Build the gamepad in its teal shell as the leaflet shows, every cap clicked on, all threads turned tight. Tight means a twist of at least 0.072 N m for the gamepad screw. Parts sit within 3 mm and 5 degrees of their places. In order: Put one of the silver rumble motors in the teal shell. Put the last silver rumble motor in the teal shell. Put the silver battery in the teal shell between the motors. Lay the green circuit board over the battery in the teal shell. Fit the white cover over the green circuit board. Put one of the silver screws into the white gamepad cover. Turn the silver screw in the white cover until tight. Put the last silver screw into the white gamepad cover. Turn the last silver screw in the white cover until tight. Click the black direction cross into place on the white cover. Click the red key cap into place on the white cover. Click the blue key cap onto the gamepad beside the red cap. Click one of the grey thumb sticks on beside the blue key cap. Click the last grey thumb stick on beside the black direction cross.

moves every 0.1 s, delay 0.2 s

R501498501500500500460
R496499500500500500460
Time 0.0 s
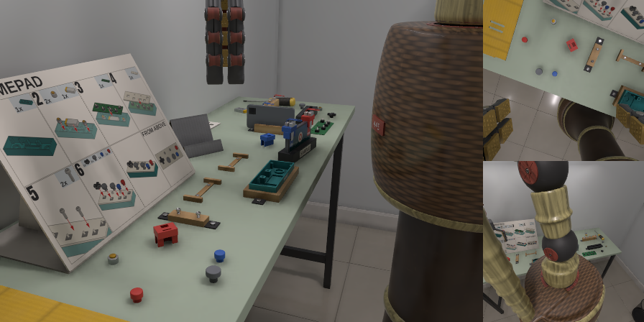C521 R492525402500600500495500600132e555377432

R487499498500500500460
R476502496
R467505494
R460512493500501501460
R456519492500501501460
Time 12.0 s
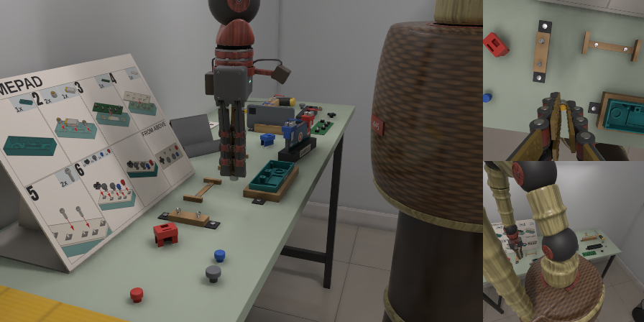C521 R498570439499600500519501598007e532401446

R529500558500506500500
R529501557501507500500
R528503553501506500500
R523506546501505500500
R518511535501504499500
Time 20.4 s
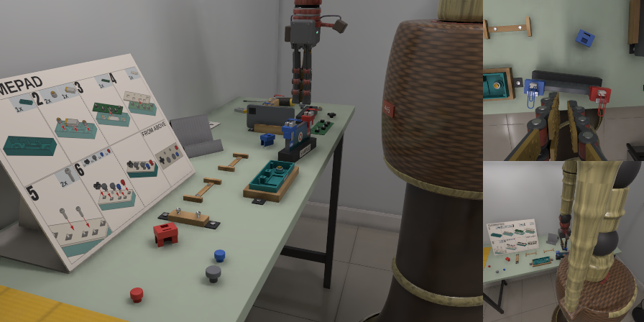C521 R536556516500600500537500593011e566388507

R506498521
R509498534
R511499543
R513499553
R514499560500499500500
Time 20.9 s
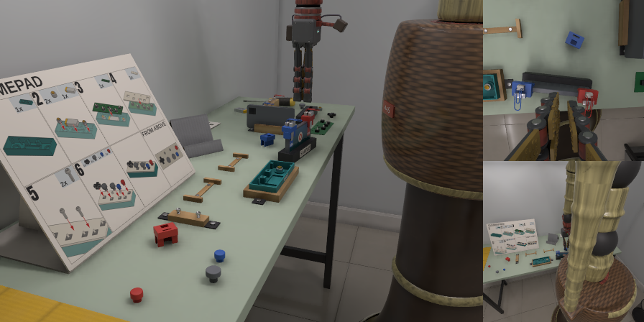C521 R539556526500600500537500593011e569388515

R515499563
R516500563
R516500563
R516501563
R516503562502499500500
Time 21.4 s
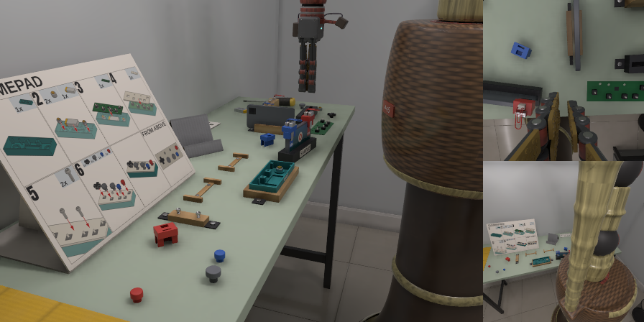C521 R546557558499600499536502593011e576391535

R516505562
R516506562
R515507563
R515509562501499499500
R515511562
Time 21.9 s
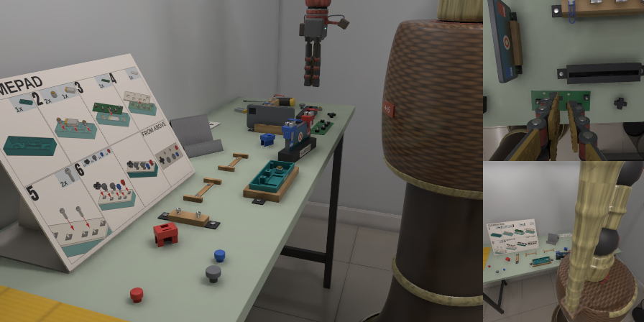C521 R555559591499600499535501594011e583398554

R515515560
R515518558
R513522552
R511524544502499500500
R507525529
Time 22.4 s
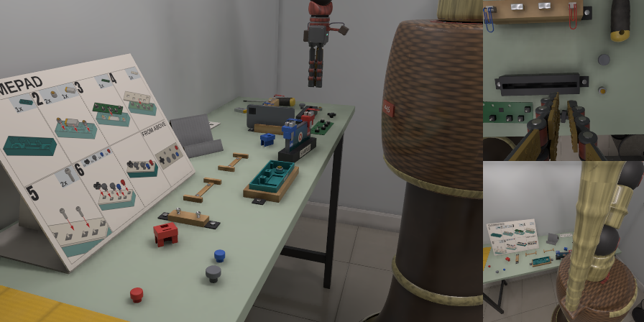C521 R563568623500600499534501594011e588413572

R504523517
R502517506
R501510501
R501505499
R501503499
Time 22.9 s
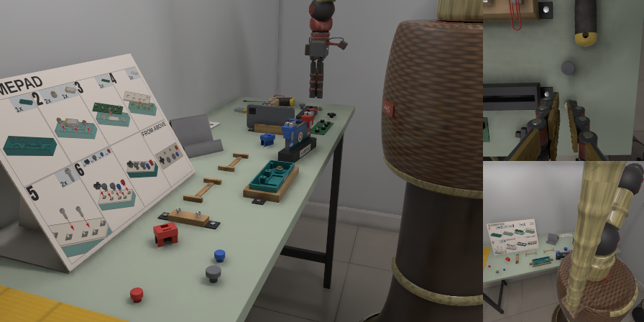C521 R566580635500600500533500594011e589424579

hold
hold
hold
hold
hold
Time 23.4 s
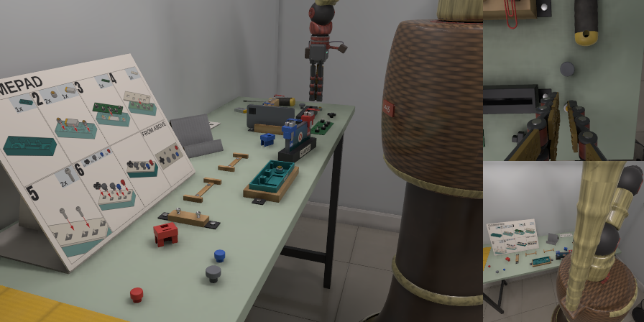C521 R566581635500600500533500594011e588425579

hold
R501498498
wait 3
R506503501
R510509502
R511512501
R508511501
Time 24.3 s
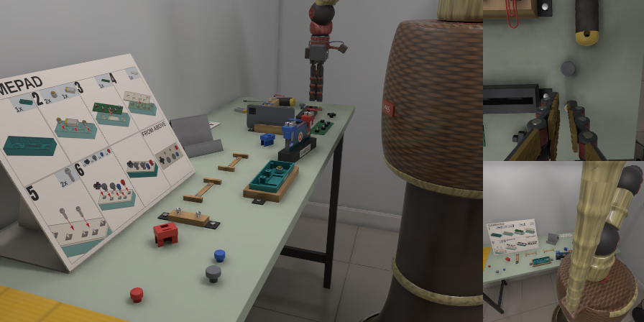C521 R567582635500600500533500594011e589427580

R505508500
R502506499
R501505498
R501504499
R501503499
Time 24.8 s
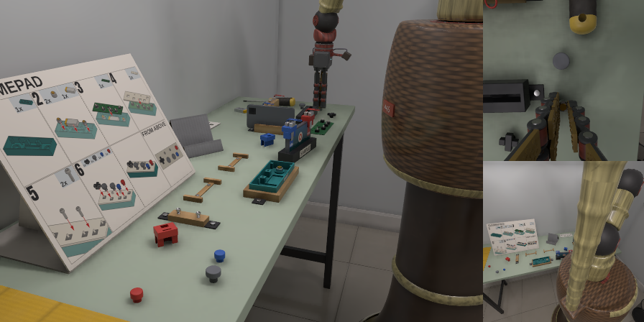C521 R570588635500600500533500594011e590431582

R501503499500500500496
hold
R501503499500500500495
hold
hold
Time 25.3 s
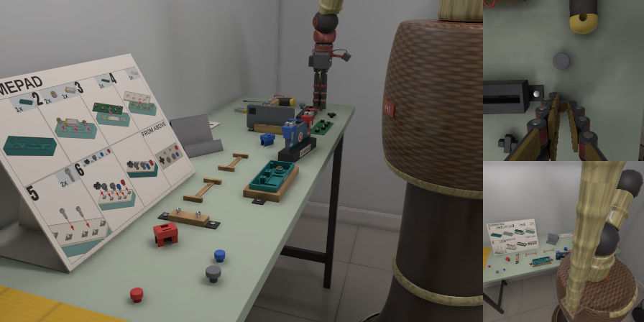C521 R570588635500600500534500594010e590431582

hold
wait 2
R501493498
R501481497500499500500
R499466492500494501500
R497457483500489501500
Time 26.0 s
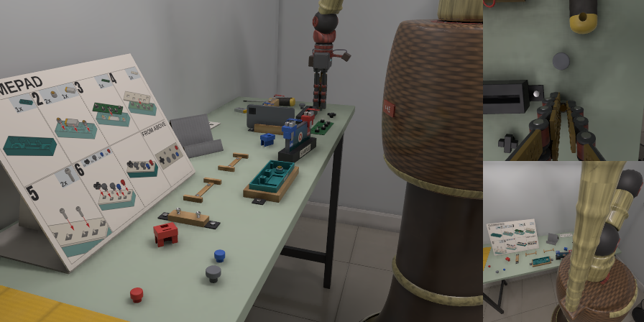C521 R570587635500600500533500594008e590428581

R492456468500484500500
R487459455500481500500
R484466446499480500500
R483471443499480500500
R483477441499479499500
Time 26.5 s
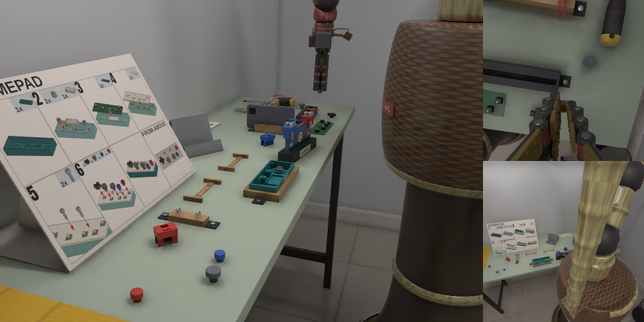C521 R565567621499600501509499600008e588407566

R483480439499479500500
R482483438499480500500
R482485438499480500500
R482487437499480500500
R482489437499479500500
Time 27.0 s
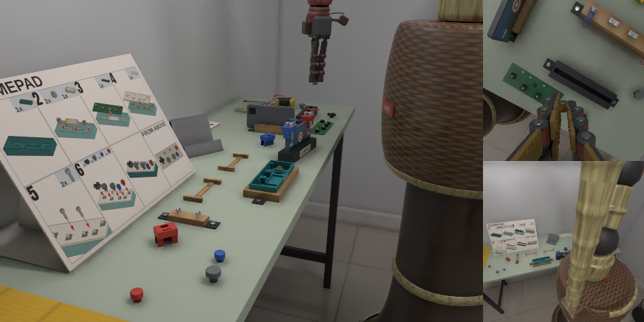C521 R555556589500600501472499596008e582393547

R482491436499479500500
R482492437498480500500
R482494436498480501500
R482496436499479501500
R482497436499479500500
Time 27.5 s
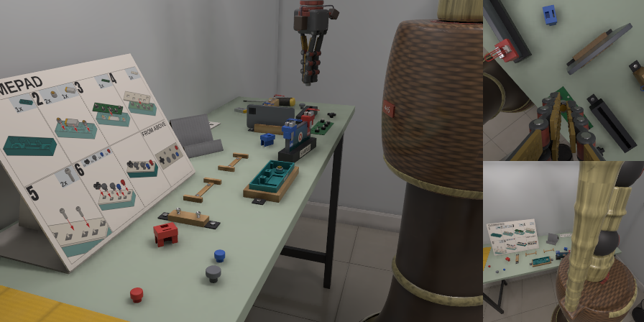C521 R544551557500600501439500579008e576386527

R481498436499480500500
R481500436498480500500
R481502436498480501500
R481504436498480501500
R482505437499479500500
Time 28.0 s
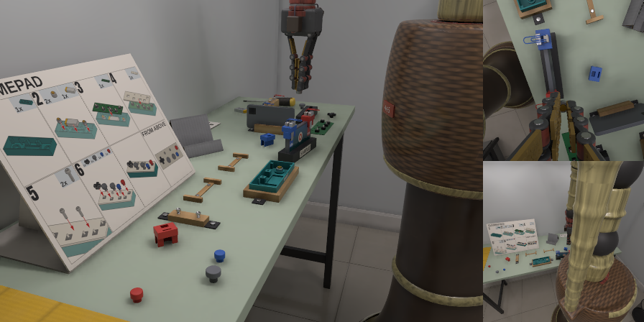C521 R533551524500600501414500552008e569385508

R481507437499479500500
R480509437498480501500
R482513438498480501500
R482515439498480500500
R482519440498479500500
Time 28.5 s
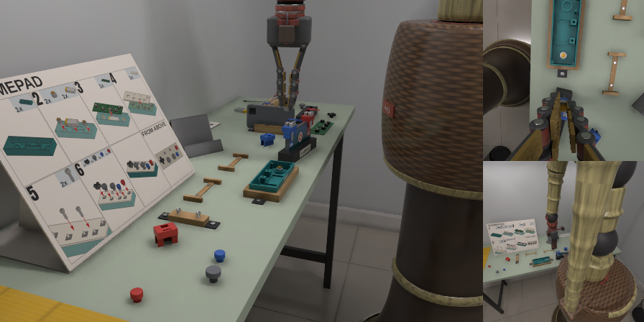C521 R522556491500600501401500517008e560390488

R482523442498480500500
R485528449499481501500
R487530459499483501500
R492529473498487501500
R496526485498490500500
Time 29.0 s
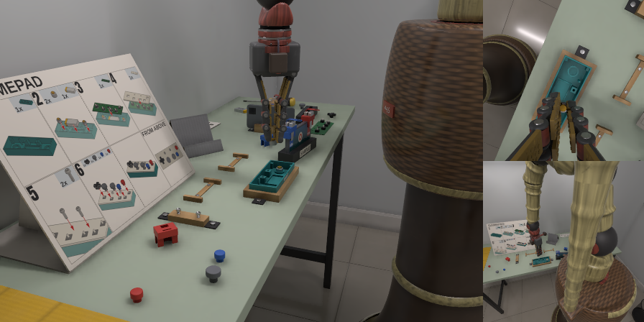C521 R513568461500600501402501481008e550403470

R499519495
R500511499499498501500
R500505501
R501503501
hold
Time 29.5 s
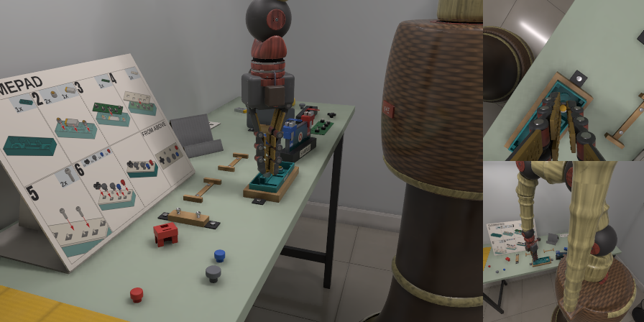C521 R511579455500600500405500470008e545411466

hold
hold
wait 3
R501498502
R501499503
hold
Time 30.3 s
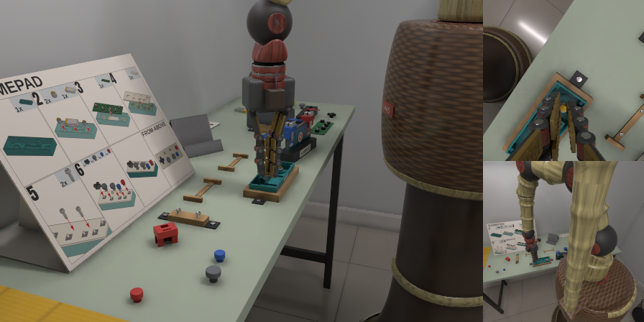C521 R511580456500600500405500470008e545412466

hold
hold
R500502501
R500506501
R500508501
R500507501
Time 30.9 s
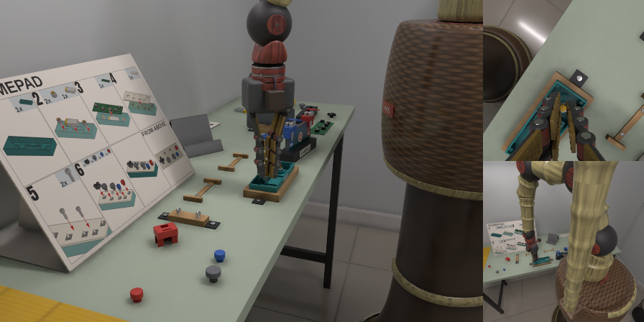C521 R511581456500600500405500470008e544413466

R500506501
R501504501
R502503501
R501502501
R501503501
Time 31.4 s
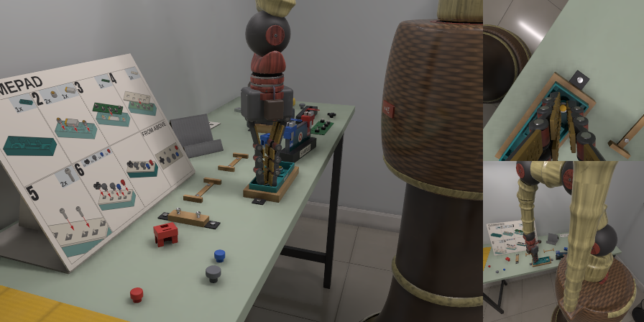C521 R510585456500600500405500470008e542417466

R501505501
R501506501
R501507501
hold
hold
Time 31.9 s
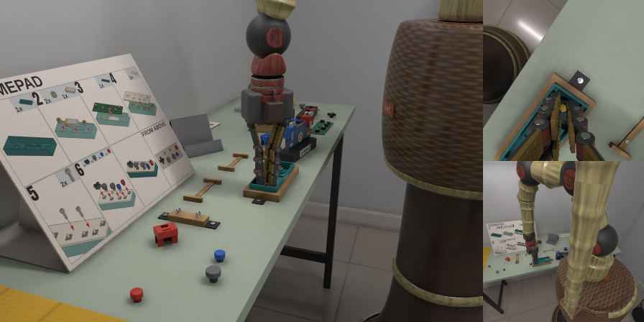C521 R510586456500600500405500470007e542418466

R502503501
R502500501
hold
hold
R502500501500500500504
hold
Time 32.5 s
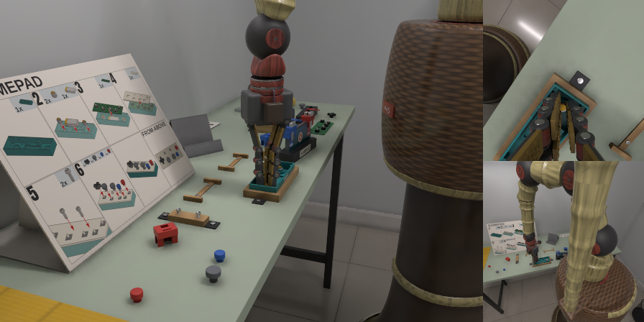C521 R510586456500600500405500470007e542418466

hold
hold
R502498501
R501490501
R500480503500503500500
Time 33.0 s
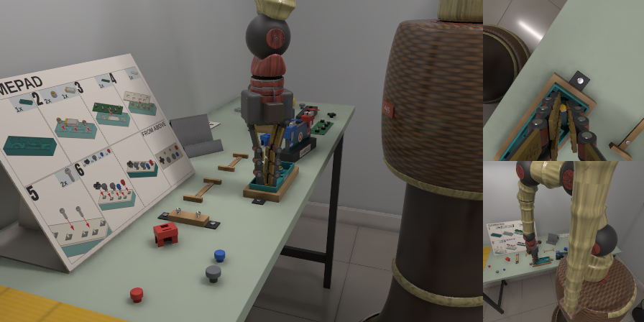C521 R510586456500600500405500470010e542417466

R497470511500513500500
R495468522500523500540
R490470536499531500540
R487474546500536500540
R484479552500538500540
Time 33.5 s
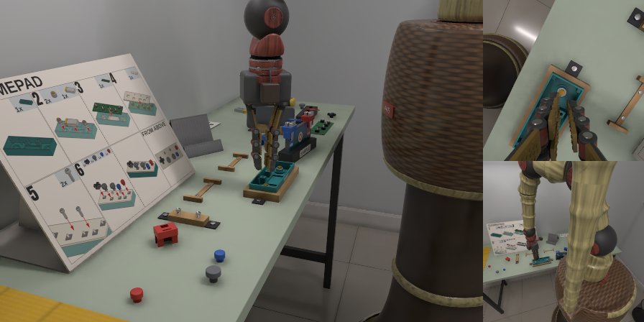C521 R509574462500600500400500492011e546406474

R483482554500539500540
R485485555501539499540
R485487555501539499535
R485489556501538500500
R487491557501538500500
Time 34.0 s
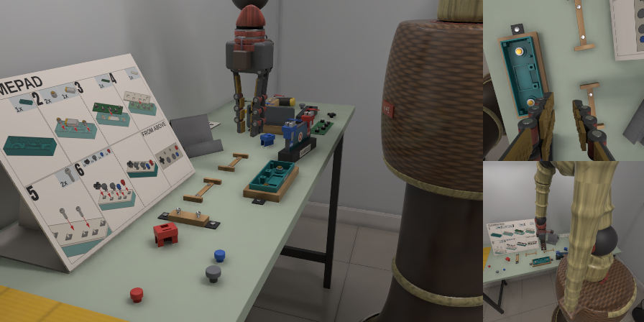C521 R501565490500600499419501559035e547401492

R488493558501539500500
R489494558501539500500
R490495558501539500500
R491496558501538500500
R493497558501538500500
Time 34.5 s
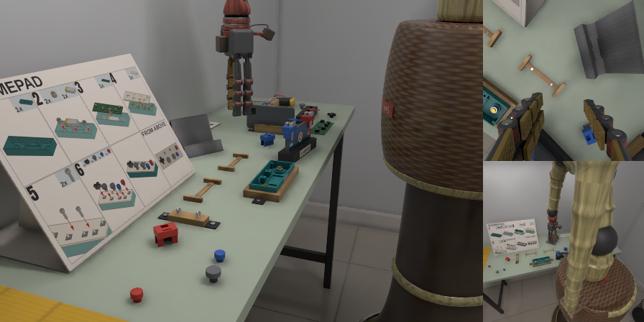C521 R495561520500600499477501597057e547402511

R494498558502538500500
R496499558502538500500
R497499557501539500500
R499500557501539500500
R500500558501538500500
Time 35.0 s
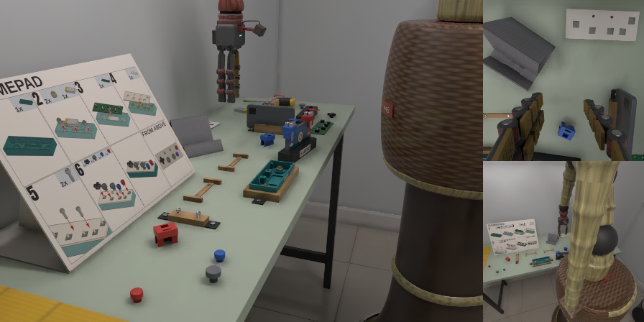C521 R492561552500600500546501589057e548407528

R502502557501538500500
R503502557501538500500
R504504556501538500500
R505505556501538500500
R506508556501538500500
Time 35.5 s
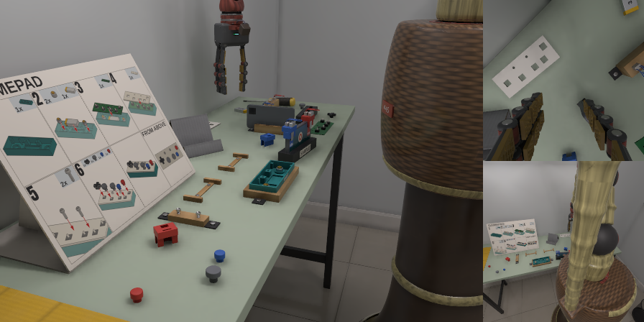C521 R492562583500600499593500537057e550415545

R506509556501538500500
R508512554501538500500
R508515553501538500500
R507519547501535500500
R506521539502531500500
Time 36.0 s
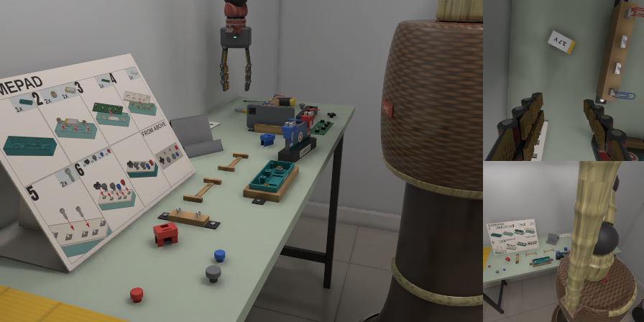C521 R496568613500600499595499468057e552429561

R504521526502525500500
R503519515501519500500
R501514505501510500500
R501509500
R500504498501500501500
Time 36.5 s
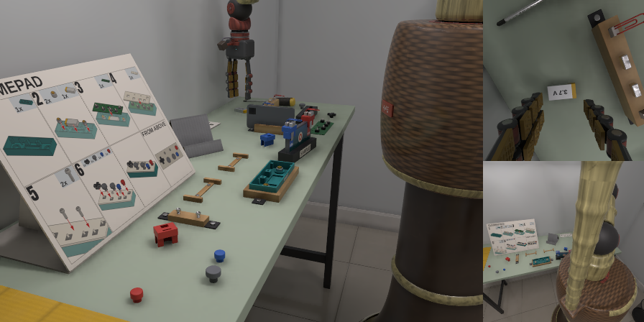C521 R499579629501600499569499428057e553444569

R501502498
hold
hold
hold
hold
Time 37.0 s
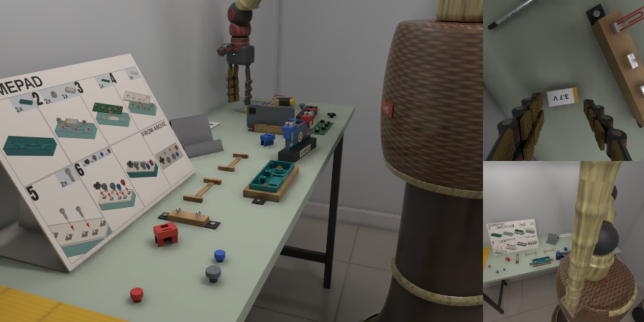C521 R498582629500600500569500427057e553445569

hold
R501498497
hold
R501497497
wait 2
R502502501500496500500
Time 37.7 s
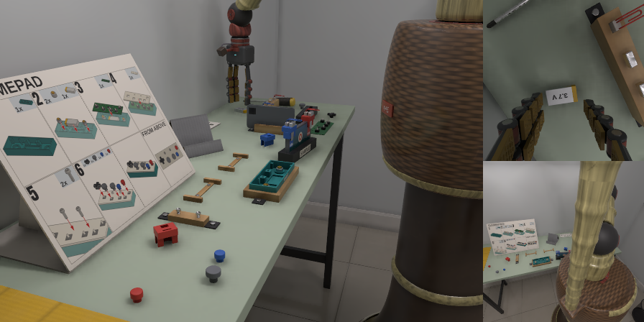C521 R498582628500600500569500428057e553444568

R502505502500493500500
R502506501500493500500
R502506501500494500500
R502506500
R501505499
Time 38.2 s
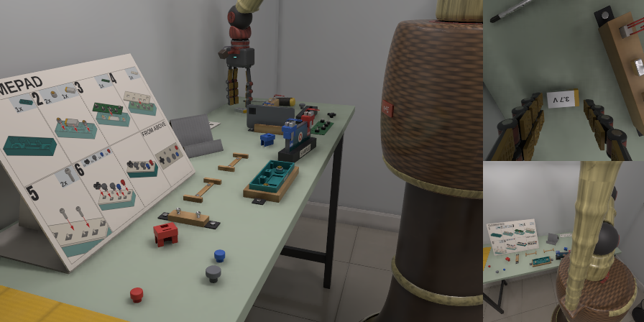C521 R499585629501600500576499434057e552448569

R501504499
R501503499
R501501499
R501499499
R501498499501499500487
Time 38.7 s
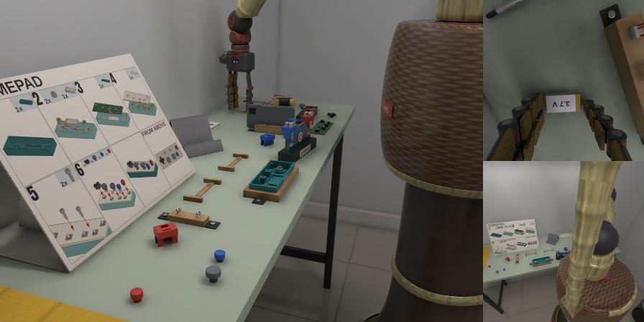C521 R499588629501600500576499435057e552450570

hold
R501498499500500501500
hold
hold
hold
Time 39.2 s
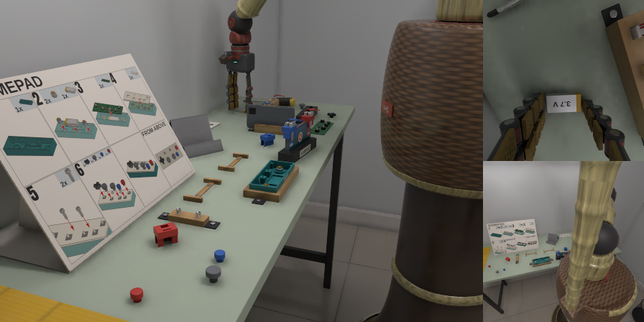C521 R499588629500600500576500436048e552450570

hold
R501498499500500500495
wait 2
R501487499
R501477497500498500500
R498468492500488500500
R497467482500476499500
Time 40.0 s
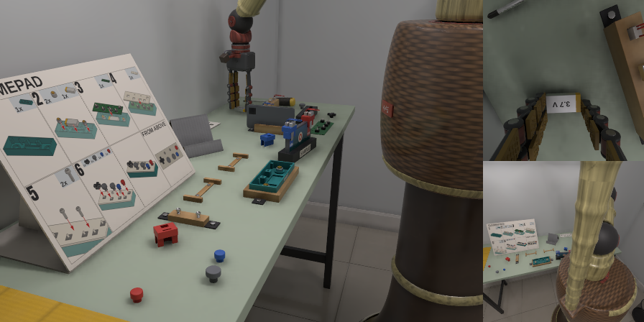C521 R498584629500600500577500436047e553446569

R491468470500466500500
R488472459500460500500
R486476453500457500500
R486479451499457499500
R487483450499457499500
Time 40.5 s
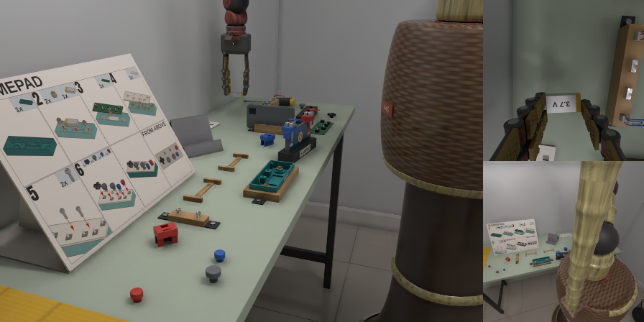C521 R493570613500600501600501493047e550429559

R488486450499457500500
R488487449499457500500
R489488447499457500500
R491490446499457500500
R493490446499457500500
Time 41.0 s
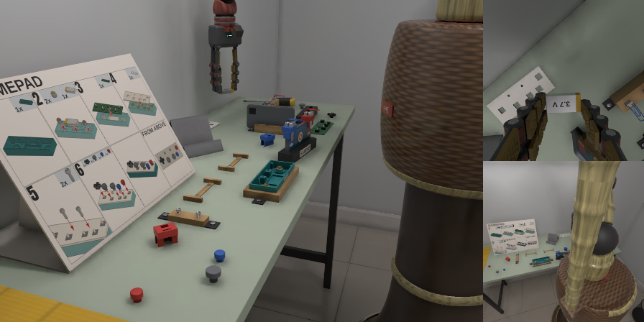C521 R485563586500600501575499566047e546418544

R496492446499458500500
R497493446499458500500
R500494446499457500500
R502495446500457500500
R506495446499457500500
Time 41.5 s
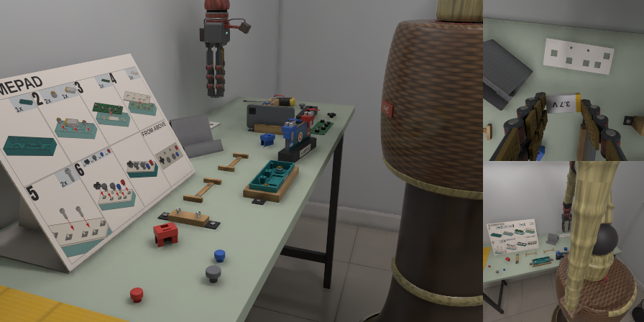C521 R482560558500600500506500600047e544410528

R509497446499457500500
R511498447499457500500
R513499447499457500500
R516499448499457500500
R519500449499457500500
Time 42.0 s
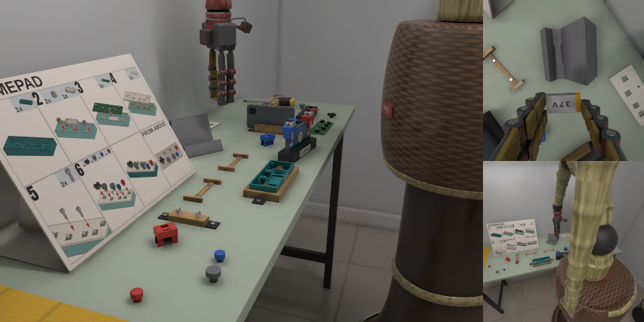C521 R486559529500600500433500574047e544404513

R522502450499457500500
R523503450499458500500
R524505451499458500500
R525506453499457500500
R527508454499457500500
